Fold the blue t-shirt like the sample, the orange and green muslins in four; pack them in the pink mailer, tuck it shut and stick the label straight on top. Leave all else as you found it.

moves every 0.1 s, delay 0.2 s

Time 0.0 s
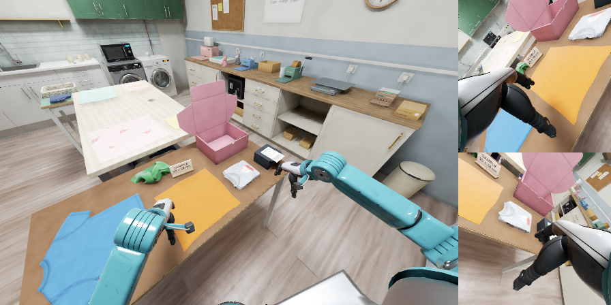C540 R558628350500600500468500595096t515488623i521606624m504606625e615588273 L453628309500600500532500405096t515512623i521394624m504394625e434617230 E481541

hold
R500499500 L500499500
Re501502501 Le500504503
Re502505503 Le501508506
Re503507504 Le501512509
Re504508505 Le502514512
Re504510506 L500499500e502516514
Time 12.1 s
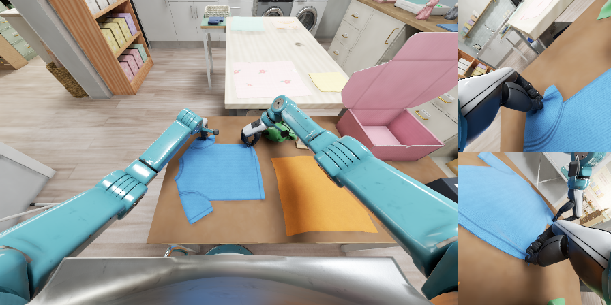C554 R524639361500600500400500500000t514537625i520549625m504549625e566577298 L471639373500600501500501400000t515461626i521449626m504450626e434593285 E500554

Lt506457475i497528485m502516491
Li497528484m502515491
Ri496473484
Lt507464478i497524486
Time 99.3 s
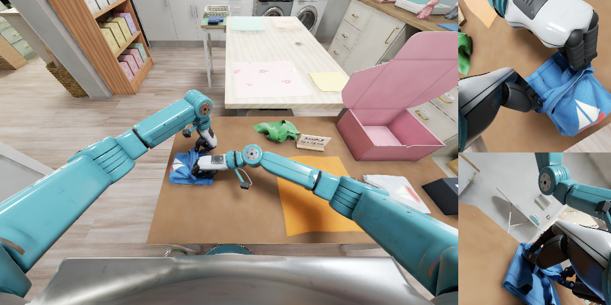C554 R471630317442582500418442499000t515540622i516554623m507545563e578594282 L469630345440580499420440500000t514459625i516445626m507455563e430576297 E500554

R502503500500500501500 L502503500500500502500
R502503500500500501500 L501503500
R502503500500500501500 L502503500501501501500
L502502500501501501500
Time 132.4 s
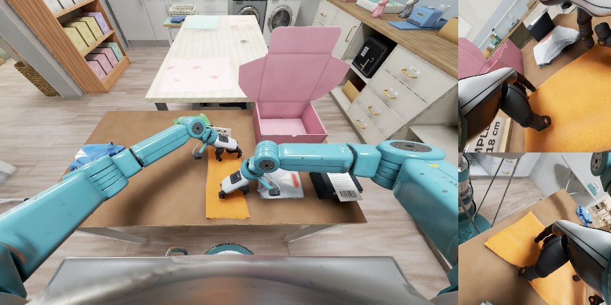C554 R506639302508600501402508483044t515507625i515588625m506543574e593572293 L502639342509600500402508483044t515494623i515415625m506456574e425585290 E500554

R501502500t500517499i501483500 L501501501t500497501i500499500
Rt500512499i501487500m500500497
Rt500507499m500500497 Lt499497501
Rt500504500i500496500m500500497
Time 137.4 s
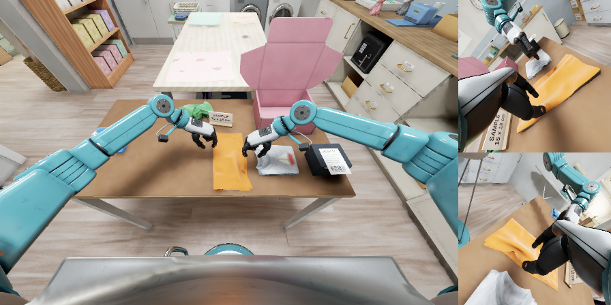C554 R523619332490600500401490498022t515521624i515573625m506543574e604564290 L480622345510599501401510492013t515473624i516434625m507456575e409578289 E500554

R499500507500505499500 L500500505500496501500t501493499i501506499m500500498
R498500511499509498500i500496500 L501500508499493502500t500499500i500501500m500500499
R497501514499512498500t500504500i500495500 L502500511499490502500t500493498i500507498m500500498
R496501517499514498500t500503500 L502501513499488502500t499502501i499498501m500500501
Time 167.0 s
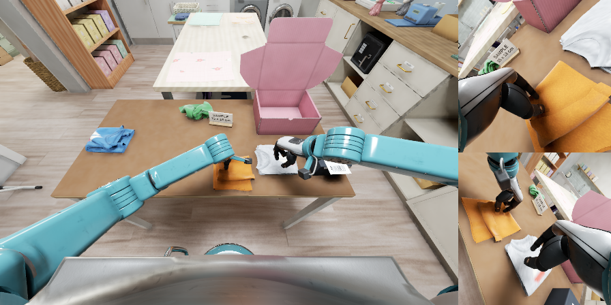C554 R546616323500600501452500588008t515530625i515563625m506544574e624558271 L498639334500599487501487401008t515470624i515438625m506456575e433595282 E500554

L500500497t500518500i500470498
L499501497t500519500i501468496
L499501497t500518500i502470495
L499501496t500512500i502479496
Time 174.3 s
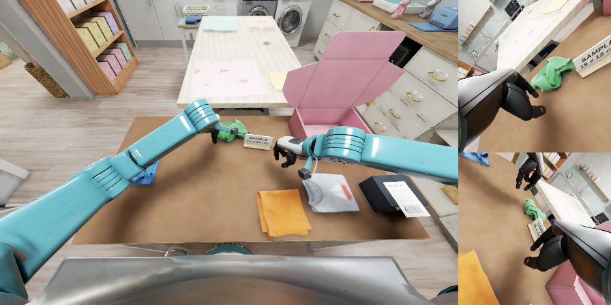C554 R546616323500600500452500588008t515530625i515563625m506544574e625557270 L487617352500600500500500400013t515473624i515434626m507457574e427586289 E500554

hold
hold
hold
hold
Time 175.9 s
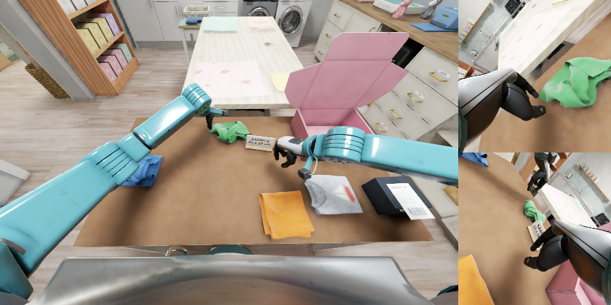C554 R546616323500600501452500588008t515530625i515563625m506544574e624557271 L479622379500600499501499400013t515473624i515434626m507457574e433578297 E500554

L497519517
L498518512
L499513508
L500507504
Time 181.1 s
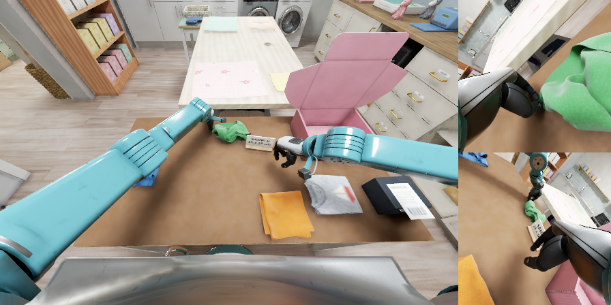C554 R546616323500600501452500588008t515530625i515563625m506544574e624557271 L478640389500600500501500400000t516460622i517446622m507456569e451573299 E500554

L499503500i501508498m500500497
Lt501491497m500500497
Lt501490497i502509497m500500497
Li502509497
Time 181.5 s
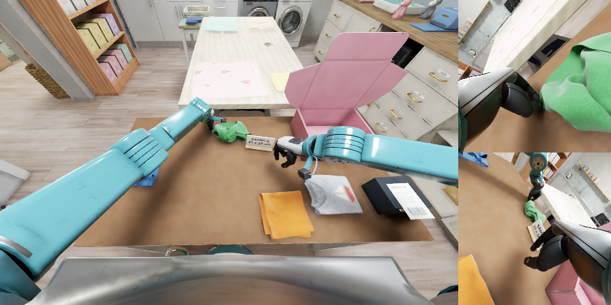C554 R546616323500600501452500588008t515530625i515563625m506544574e624558271 L478640389500600500501500400000t516460622i517446623m507456566e451572300 E500554

L499503499m500499498
Lt500489496i501510496
L500503499
hold
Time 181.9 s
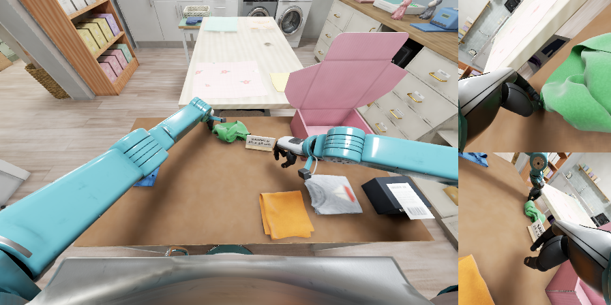C554 R546616323500600501452500588008t515530625i515563625m506544574e624558271 L478640389500600500501500400000t516460623i517446623m507455563e451573299 E500554

hold
hold
L498496500501500500500
L496491499503500500500
L493483498505499500500
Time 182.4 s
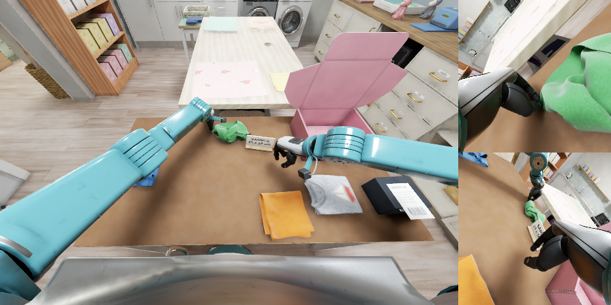C554 R546616323500600500452500588008t515530625i515563625m506544574e624557271 L477639389500600502501502400000t516460623i517446623m507455563e449573299 E500554

L491477496506499500500
L489471496508500500500
L488469495509500500500
L486468493511500500500
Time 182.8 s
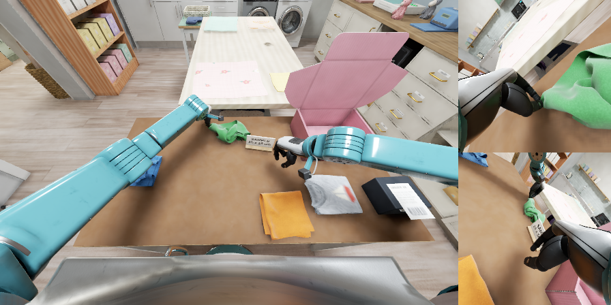C554 R546616323500600501452500588008t515530625i515563625m506544574e624557271 L473629388500599512502512401000t516460623i517446623m507455563e436579296 E500554

L485467491512500500500i502511496
L484468488512500500500
L484469487512500500500e468504486
L485470486512500500500t501488496
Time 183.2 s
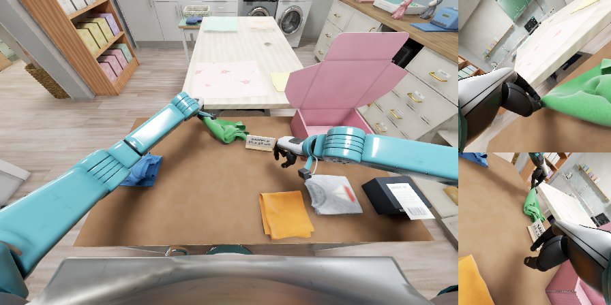C554 R546616323500600501452500588008t515530625i515563625m506544574e624557271 L468617385500596527502527404000t516460623i517446624m507455563e422583291 E500554

L487470484512500500500
L491470484511500500500
L494469484511500501500i502512495
L495470482510500501500t501488496
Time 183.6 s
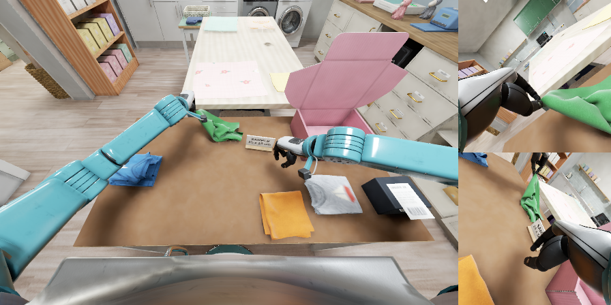C554 R546616323500600500452500588008t515530625i515563625m506544574e624558271 L462603379500590544502543410000t516460623i517446624m507455563e411585285 E500554

L496470481509500500500
L497470480509500500500e485497493
L497470480509500500500i502513495
L498470479508500500500
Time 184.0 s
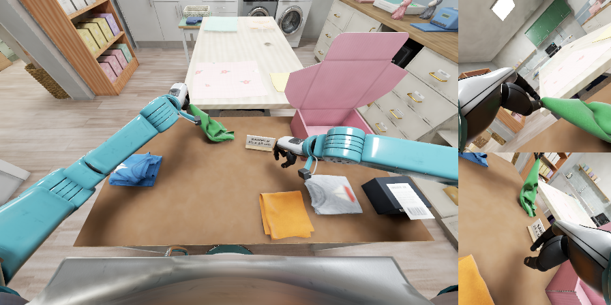C554 R546616323500600500452500588008t515530625i515563625m506544574e624558271 L461590371499583556502556417000t516459623i517445624m507455563e405585281 E500554

L499470479508500500500
L501470480507500501500t501488495
L503470481507500501500
L505470481507500500500
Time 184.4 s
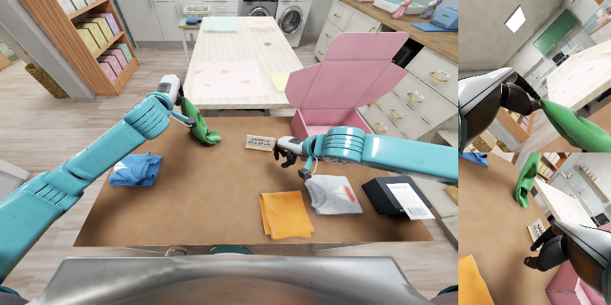C554 R546615323500600501452500588008t515530625i515563625m506544574e624557271 L460577363499576565501565424000t516459623i516445624m507455563e401584279 E500554

L507471481507500500500e502496505
L508474483506500500500e505495508
L508477485504500500500e507497508
L507483489503500500500e507498507
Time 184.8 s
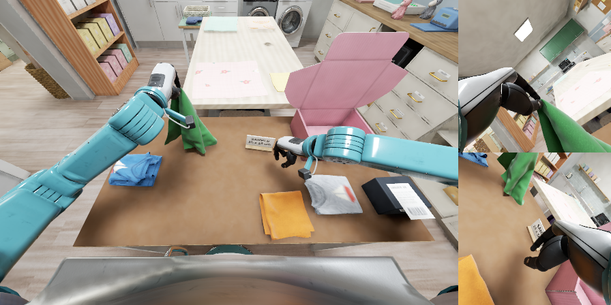C554 R546615323500600500452500588008t515530625i515563625m506544574e624557271 L463563354499568573501573432000t516459623i516445624m507455563e402583280 E500554

L505488492e506498505
L503494496501500500500e503499503
hold
hold
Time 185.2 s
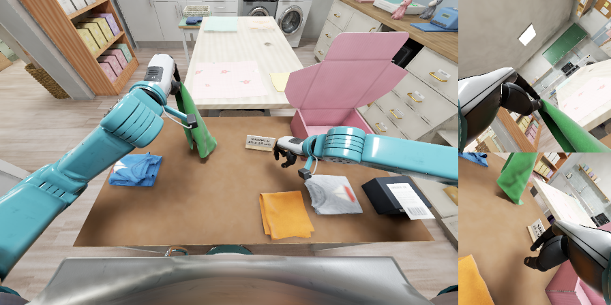C554 R546616323500600501452500588008t515530625i515563625m506544574e624557271 L465559351499567575501575433000t516459623i516445625m507455563e404582283 E500554

hold
hold
hold
L500500500
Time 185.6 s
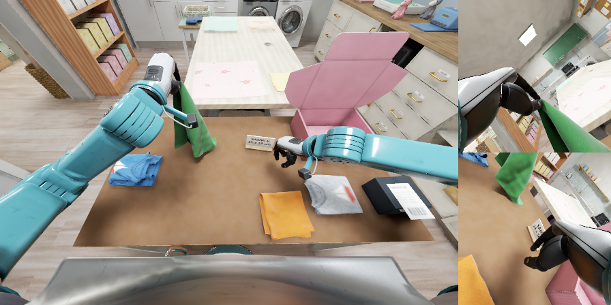C554 R546616323500600501452500588008t515530625i515563625m506544574e624557271 L465559351499566575501575434000t516459623i516445625m507455563e404582283 E500554

hold
hold
hold
hold
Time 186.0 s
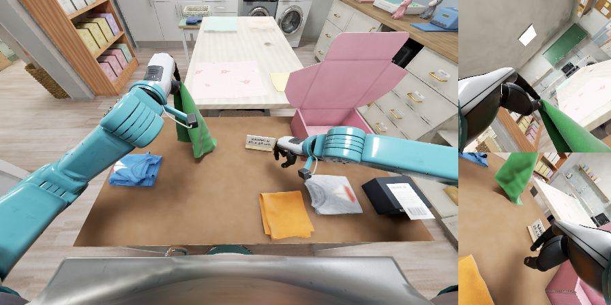C554 R546616323500600501452500588008t515530625i515563625m506544574e624557271 L465559351499566575501575434000t516459623i516445625m507455563e404582283 E500554

hold
hold
hold
hold
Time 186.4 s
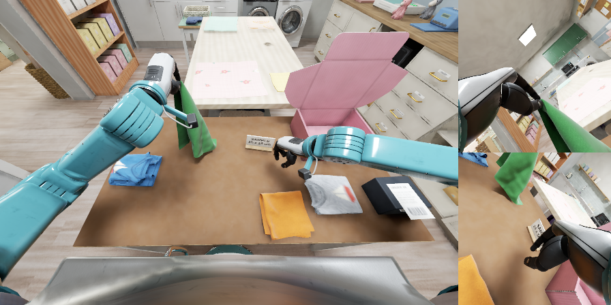C554 R546616323500600501452500588008t515530625i515563625m506544574e624557271 L465559351499566575501575434000t516459623i516445625m507455563e404582283 E500554

hold
hold
hold
hold
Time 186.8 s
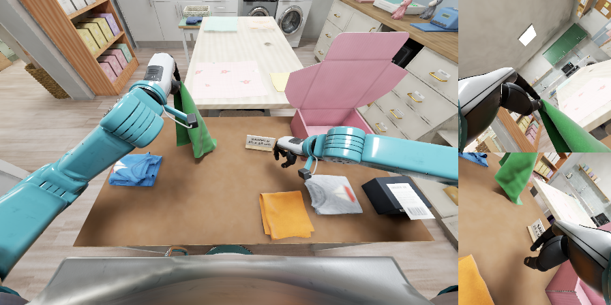C554 R546616323500600501452500588008t515530625i515563625m506544574e624557271 L465559351499566575501575434000t516459623i516445625m507455563e404582283 E500554

hold
hold
hold
hold
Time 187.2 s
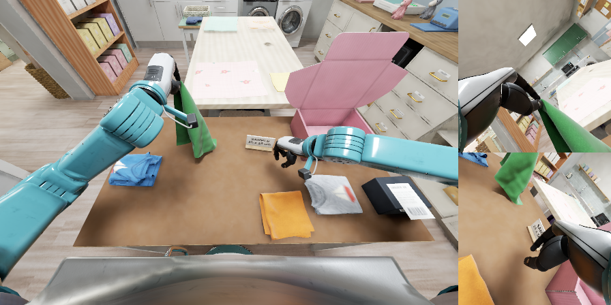C554 R546616323500600501452500588008t515530625i515563625m506544574e624557271 L465559351499566575501575434000t516459623i516445625m507455563e404582283 E500554

hold
hold
hold
hold
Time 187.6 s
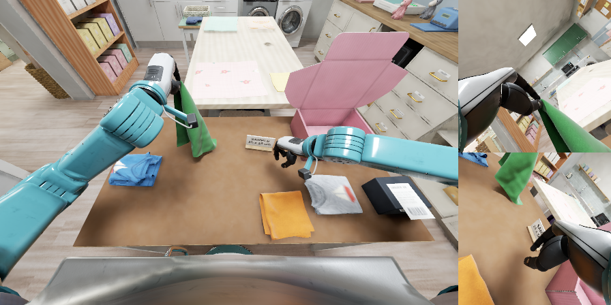C554 R546616323500600501452500588008t515530625i515563625m506544574e624557271 L465559351499566575501575434000t516459623i516445625m507455563e404582283 E500554

hold
hold
hold
hold
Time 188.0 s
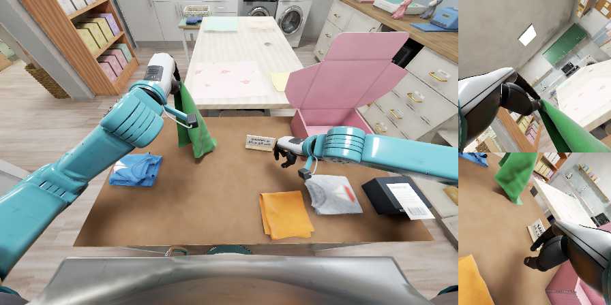C554 R546616323500600501452500588008t515530625i515563625m506544574e624557271 L465559351499566575501575434000t516459623i516445625m507455563e404582283 E500554

hold
hold
hold
hold
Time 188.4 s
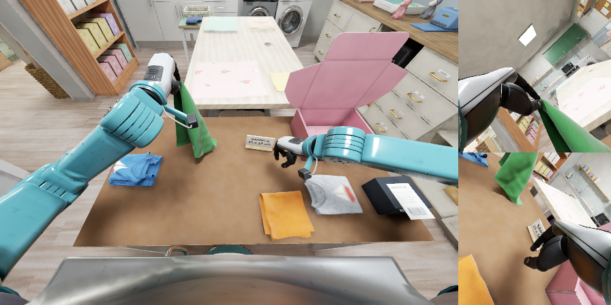C554 R546616323500600501452500588008t515530625i515563625m506544574e624557271 L465559351499566575501575434000t516459623i516445625m507455563e404582283 E500554

hold
hold
hold
hold
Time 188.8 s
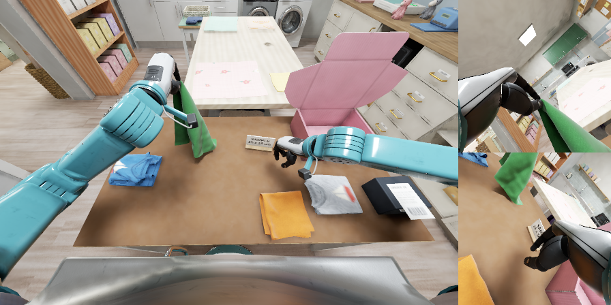C554 R546616323500600501452500588008t515530625i515563625m506544574e624557271 L465559351499566575501575434000t516459623i516445625m507455563e404582283 E500554

hold
hold
hold
hold
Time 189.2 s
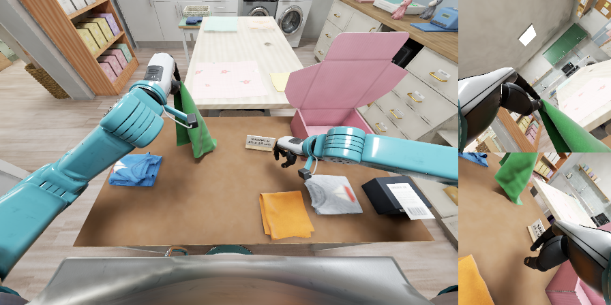C554 R546616323500600501452500588008t515530625i515563625m506544574e624557271 L465559351499566575501575434000t516459623i516445625m507455563e404582283 E500554

hold
hold
hold
R496500500t500499500i500501500 L500503500
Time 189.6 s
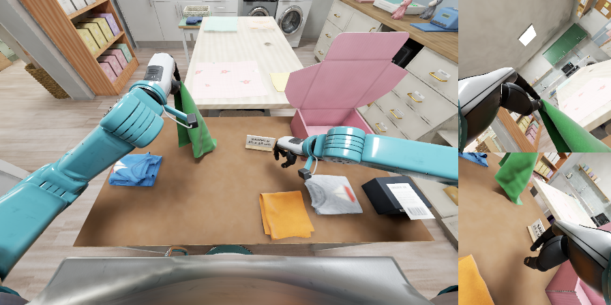C554 R546616323500600501452500588008t515530625i515563625m506544574e624557271 L465559351499566575501575434000t516459623i516445625m507455563e404582283 E500554

R491501499t500498500i500502500 L500507500498500500500
R486501498 L501512501497500500500
R482501498500499500500 L502515502496500500500
R477501498 L502518503494500500500
R474502498 L503519504493500500500
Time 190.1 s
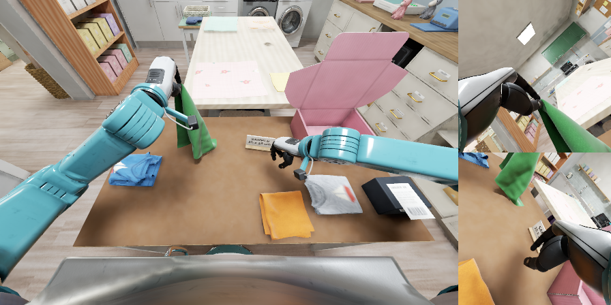C554 R542616323500600500452500588011t515528625i515565625m506544574e621560275 L465562352499569573501573431000t516459623i516445625m507455563e404584281 E500554

R472502498 L503519506493500500500
R472502498 L504518508493500500500
R473502498 L505517511494500500500e505499504
R473502498 L507516515494500500500
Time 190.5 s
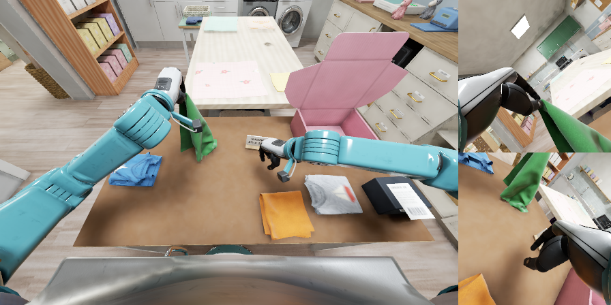C554 R530617322500600500451500587011t515528625i515565625m506544574e613565282 L467571353499575566501566425000t516459623i516445624m507455563e406585281 E500554

R473502498e477506517 L507516519493500500500
R473502499 L508516520493500500500
R473502499 L508515519493500500500
R472502498 L507515519494501500500
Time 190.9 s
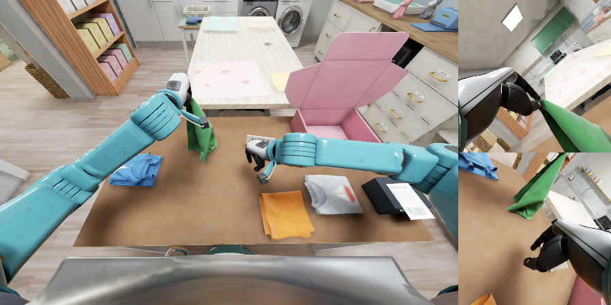C554 R519617321500600500451500587011t515528625i515565625m506544574e603568289 L469578360499581558501558419000t516459623i516445624m507455563e410585285 E500554

R472502499 L507515519494501500500
R473502499 L507515518494500500500
R476502499 L507513517494500499500
R479502499 L506512515495500499500
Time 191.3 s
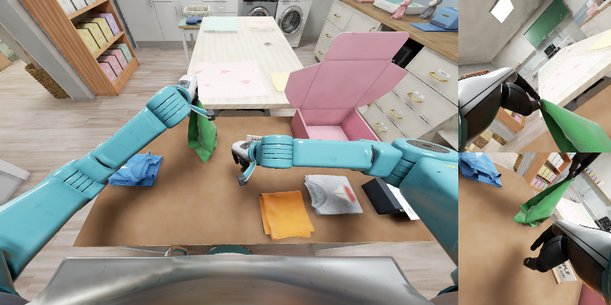C554 R506618320500600500451500587011t515528625i515565625m506544574e592572294 L473585369499587549501549413000t516460623i516445624m507455563e416584288 E500554

R484501499 L504509511497500500500
R489501500 L503506507498500500500
R494500500 L502502504
Re499497502
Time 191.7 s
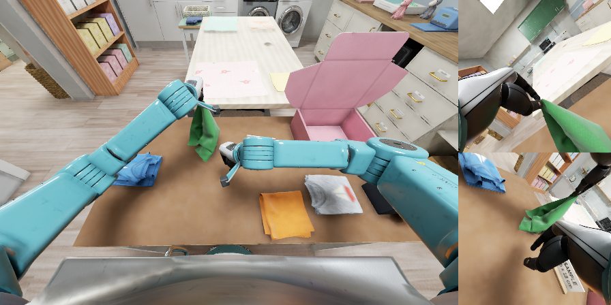C554 R499619320500600500451500587011t515528625i515565625m506544574e585574296 L475589373499590544501544410000t516460623i516445624m507455563e420583290 E500554

L500500500
hold
hold
hold
